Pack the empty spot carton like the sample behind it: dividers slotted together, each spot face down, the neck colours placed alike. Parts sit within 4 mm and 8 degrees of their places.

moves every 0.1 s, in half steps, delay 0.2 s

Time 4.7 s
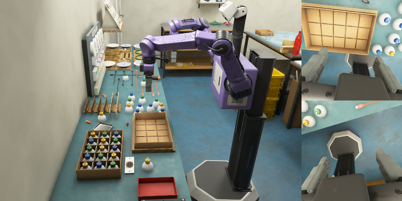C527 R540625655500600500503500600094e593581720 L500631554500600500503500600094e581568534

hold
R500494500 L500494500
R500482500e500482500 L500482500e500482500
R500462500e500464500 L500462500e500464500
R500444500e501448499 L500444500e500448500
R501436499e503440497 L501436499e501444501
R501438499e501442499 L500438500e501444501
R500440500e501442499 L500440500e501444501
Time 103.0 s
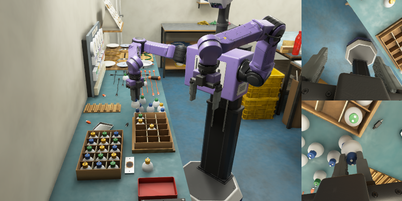C527 R481663581500600501422500438021e482603664 L553612471500600500430500571094e624549516

R523500389499548501500e490476389
R524502391499550501500e496484389
R523504392499550501500
R521510393499548501500
R518514404497544500500
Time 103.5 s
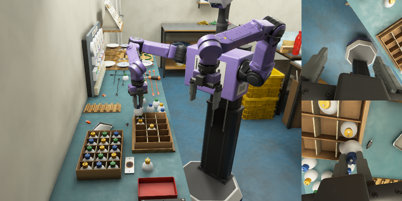C527 R485663561500600501407500464021e479597641 L553612471500600500430500571094e624549516

R515516418497538500500
R509514442497528500500
hold
R502504487
hold
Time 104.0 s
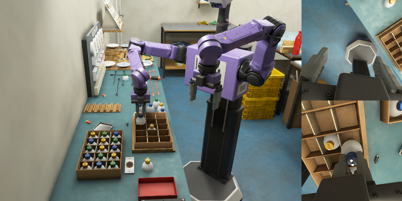C527 R490666541500600500400500496021e481595623 L553613471500600500430500571094e624549516

hold
hold
R497514497
R494528497
R496538498e497522494
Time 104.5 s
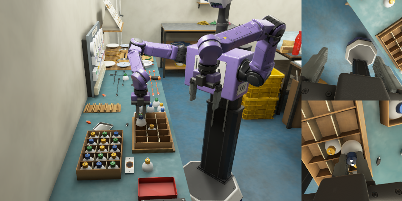C527 R490667539500600500400500499021e482596621 L553612471500600500430500571094e624549515

R499542499e496528496
R500548500
R500552500
R501548501
R501540501
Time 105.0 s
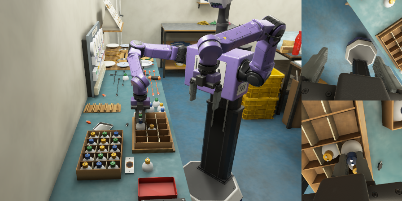C527 R489674538500600500400500499021e481600620 L553612471500600500430500571094e624549515

R501526501
hold
hold
hold
R500500500
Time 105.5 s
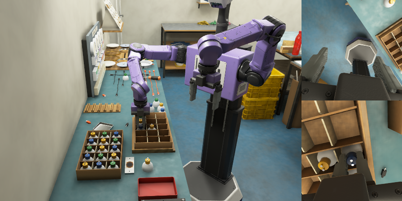C527 R489681539500600500400500499021e481603619 L553612471500600500430500571094e624549515

hold
R500500500500500500510
R500500500500500500506
hold
hold
R500486500
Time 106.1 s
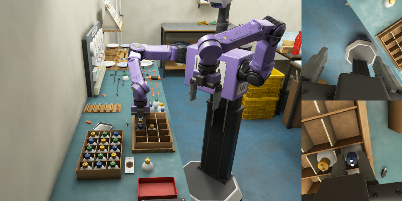C527 R489681539500600500400500499027e481603619 L553612471500600500430500571094e624549515

R500462500
R496438517e498472524
R491424546e492466556
R485432582e487474589
R480456614e487482616
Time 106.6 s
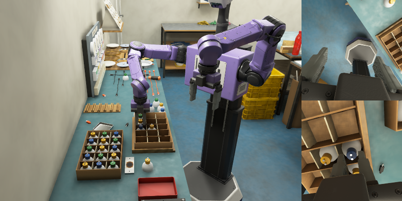C527 R489677539500600499400500499027e481600620 L553612471500600500430500571094e624549515

R476480634e490500634
R474494643e500508647
R474500649e511518648
R474500649e524526652
R476500648e535540650
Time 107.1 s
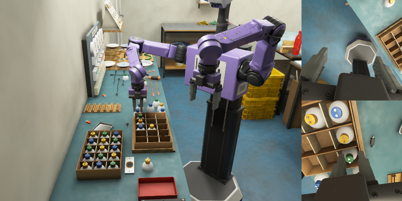C527 R484668563500600499400500499027e479598643 L553612471500600500430500571094e624549515

R476500648
R476502648503500500500
R474502649
R474502649
R474502649
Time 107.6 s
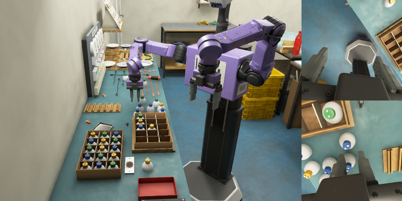C527 R479668592500600499400500499027e486605674 L553612471500600500430500571094e624549515

R474502649
R474502649
R474502649
R474502649
R474502649
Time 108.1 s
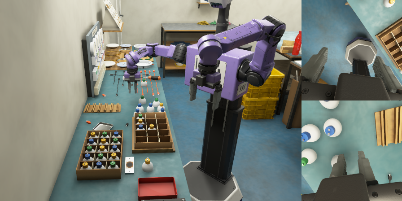C527 R474668622500600499400500499027e506619697 L553612471500600500430500571094e624549515

R474502649
R474502652
R474502652
R474502652e569530510
R473500650e555530504
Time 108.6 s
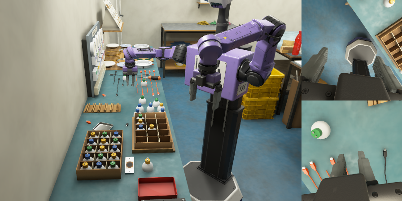C527 R469668648500600499400500499027e528628707 L553612471500600500430500571094e624549515

R473500650e544528500
R474500649e533526497
R476502650e520522495
R474502649
R476502650e500500500
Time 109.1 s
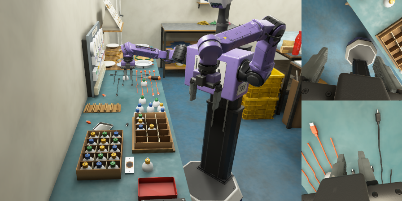C527 R463668681500600499400500499027e539634708 L553612471500600500430500571094e624549515

R473500650
R473500650
R473500650
R474500649
R473500648e443500485
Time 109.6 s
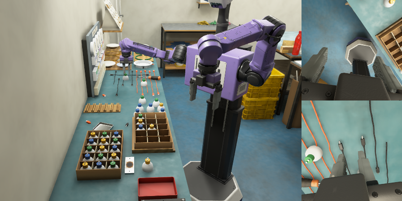C527 R458668711500600499400500499027e539635707 L553612471500600500430500571094e624549515

R476500636e436496483
R481500615
R487500583
R494500549
hold
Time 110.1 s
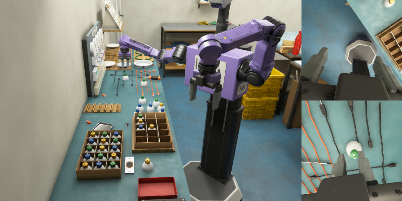C527 R453668737500600499400500499027e528634705 L553612471500600500430500571094e624549515

hold
hold
hold
R500516500500500500513
R500536500
R500558500
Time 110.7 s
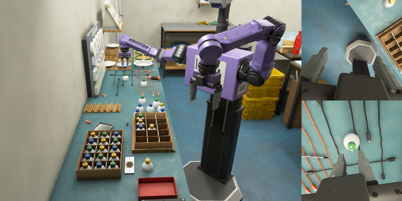C527 R452668742500600500400500499027e525633704 L553612471500600500430500571094e624549516

R499570501e505526490
R500568503e503528489
R500558500
R500536500
hold
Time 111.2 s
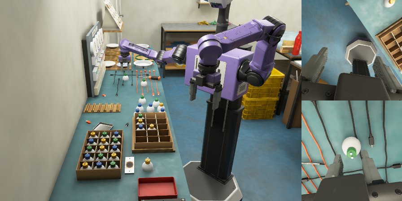C527 R452679742500600500400500499040e525637703 L553612471500600500430500571094e624549516

R500506500
hold
hold
hold
R500500500501500501477
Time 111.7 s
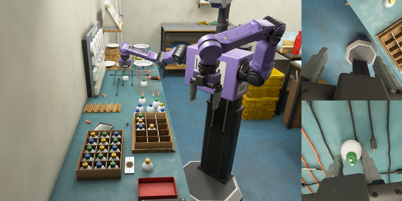C527 R452684742500600500400500499040e525638702 L553612471500600500430500571094e624549516

hold
hold
hold
R501484499
R501460499
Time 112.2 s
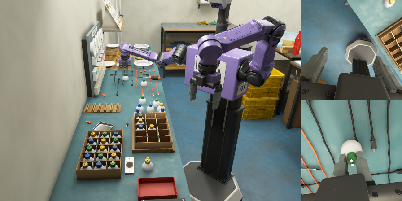C527 R452684742499600500400499499021e526639702 L553612471500600500430500571094e624549516

R502428496
R503398492e494468511
R506392468e504472513
R511412430
R518444393
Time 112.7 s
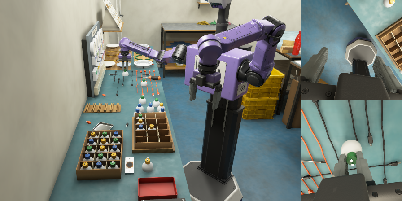C527 R452672741499600500400499499021e526636704 L553612471500600500430500571094e624549516

R525474368
R528492357497500497500e555496515
R529500351e545490513
R529502351e536490510
R529504351e528486510
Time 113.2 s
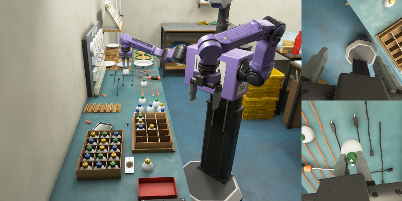C527 R456662719499600501400499499021e535633707 L553612471500600500430500571094e623549516

R529502351e515484508
R529502351e507480507
R529502351e494478505
R529502351e480476502
R527504350499502499500e472476502
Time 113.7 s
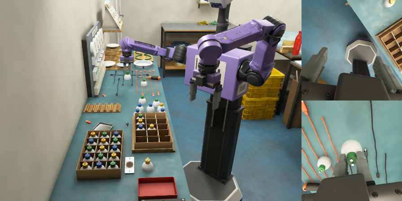C527 R460663693499600501400499499021e540631709 L553612471500600500430500571094e624549516

R527502350e458474498
R529502351e445472494
R529502351e434474487
R529502351
R529502351
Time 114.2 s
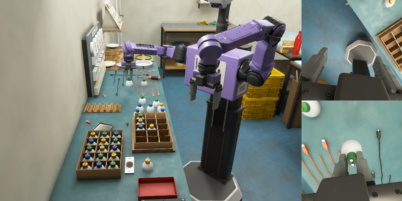C527 R466663660499600501400499500021e534626709 L553612471500600500430500571094e624549516

R527500352
R527500352
R527500352
R529500351
R529500351
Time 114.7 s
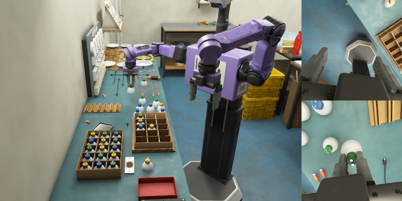C527 R471663634500600501400500500021e516619703 L553612471500600500430500571094e624549516

R527502352
R527500352
R527500352
R527500352
R526500351497502500500
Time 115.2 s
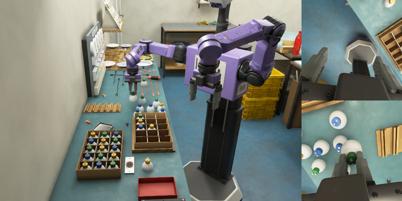C527 R476663602500600501400500499021e494611686 L553612471500600500430500571094e624549516

R526500351
R527500350e458472354
R529500351e471478350
R529500351e482488351
R526500351
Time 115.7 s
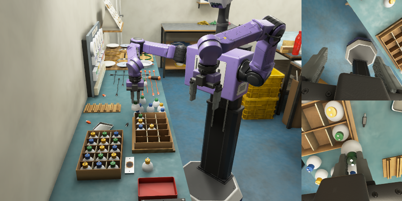C527 R482663572500600501400500500021e481602658 L553612471500600500430500571094e624549516

R526502351
R526504351
R527510352e528506357
R524514366e535512370
R520518386e536520391
